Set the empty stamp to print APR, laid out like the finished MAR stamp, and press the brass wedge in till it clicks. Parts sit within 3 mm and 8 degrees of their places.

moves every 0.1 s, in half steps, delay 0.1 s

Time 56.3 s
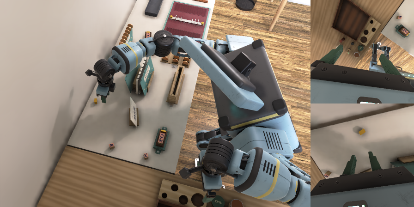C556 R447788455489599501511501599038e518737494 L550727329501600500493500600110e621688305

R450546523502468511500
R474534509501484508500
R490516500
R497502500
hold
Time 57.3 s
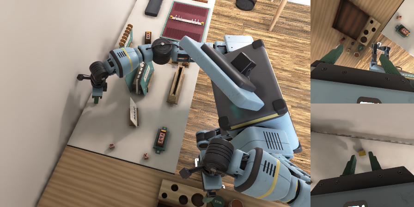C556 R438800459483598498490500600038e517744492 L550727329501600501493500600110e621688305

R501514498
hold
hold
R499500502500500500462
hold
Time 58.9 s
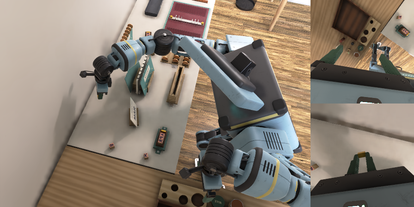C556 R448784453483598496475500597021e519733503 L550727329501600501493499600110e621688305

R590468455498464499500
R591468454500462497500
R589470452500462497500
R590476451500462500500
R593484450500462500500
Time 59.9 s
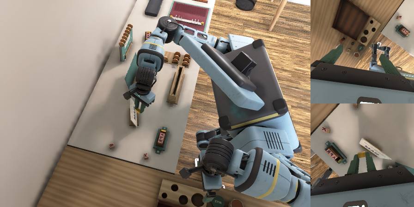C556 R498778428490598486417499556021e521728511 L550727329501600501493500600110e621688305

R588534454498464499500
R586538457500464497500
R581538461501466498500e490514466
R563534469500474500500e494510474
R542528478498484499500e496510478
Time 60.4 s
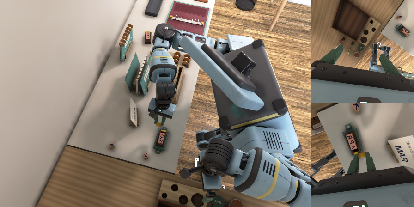C556 R520787417495599484404499528021e519732503 L550727329501600501493500600110e621688305

R521516490498492499500
hold
hold
hold
R500510500
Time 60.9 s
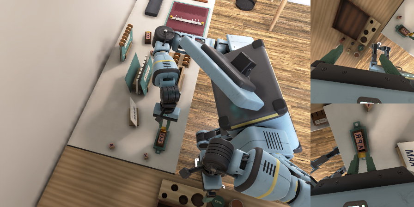C556 R523790416496598483403500525021e519733502 L550727329501600500493500600110e621688305

R501522498
R501526498
R501526498
R500524500
R500520500
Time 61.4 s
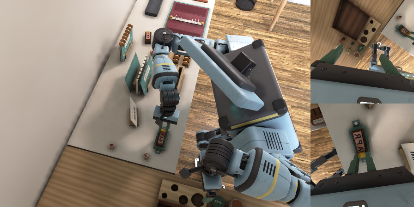C556 R523796415496598483403500525021e518736501 L550727329501600501493500600110e621688305

R500516500
R500514500
hold
hold
R500506500503500500510
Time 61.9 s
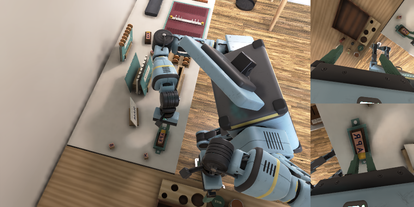C556 R523798415495598483403500525021e518738501 L550727329501600500493500600110e621688305

hold
hold
hold
R500494500504500498500
R500482500512500496500
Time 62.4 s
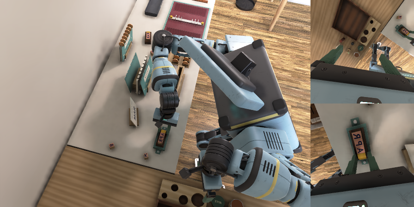C556 R523799415496599485403500525031e518738500 L550727329501600500493500600110e621688305

R498478499521500495500
R498486499523500494500
R498494499517500497500
R500498500508500499500
hold
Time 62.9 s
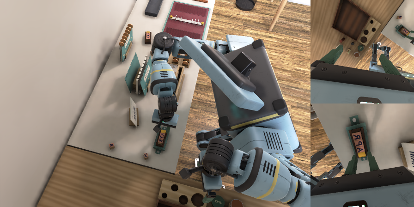C556 R523795415500600500403500525031e518734492 L550727329501600500493500600110e621688305

hold
R500500500500500500469
hold
hold
hold
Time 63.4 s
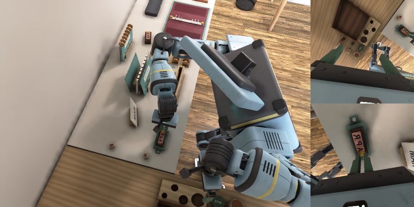C556 R523795415500600500403500525000e518734492 L550727329501600500493500600110e621688305

hold
hold
R500504500
R500512500
R500518500
R500520500
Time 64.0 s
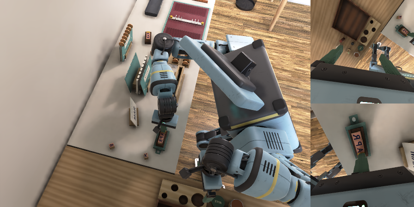C556 R523797415500600500403500525000e518735492 L550727329501600500493500600110e621688305

R500524500
R500532500
R500534500
hold
hold
R501502498
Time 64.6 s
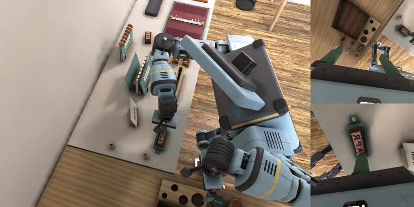C556 R523797415499600500403500525000e518735492 L551727329501600500493500600110e621688305

R503468500501500498540e503474500
R510432500500500500540
R522412503500500500540
R535408505500500500538
R543412508
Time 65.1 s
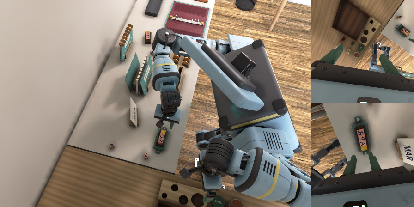C556 R527780416500600500403500525051e520725492 L550727329501600500493500600110e621688305

R543428508
R537448506e510464502
R522472503
hold
hold
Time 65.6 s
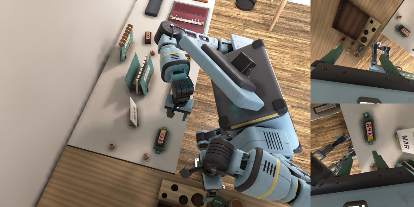C556 R535768417500600500403500525060e522717493 L550727329501600500493500600110e621688305

hold
hold
hold
hold
hold
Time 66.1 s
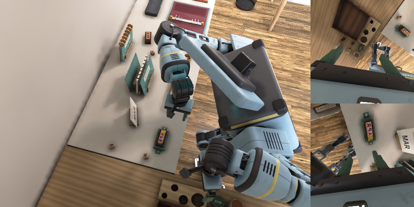C556 R535768417500600500403500525060e522718493 L550727329501600501493500600110e621688305

hold
hold
hold
hold
hold
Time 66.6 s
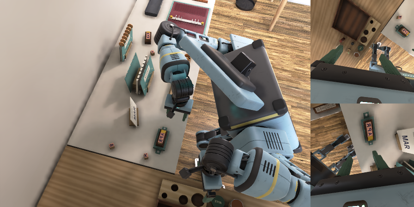C556 R535768417500600500403500525060e522718493 L550727329501600501493500600110e621688305

done
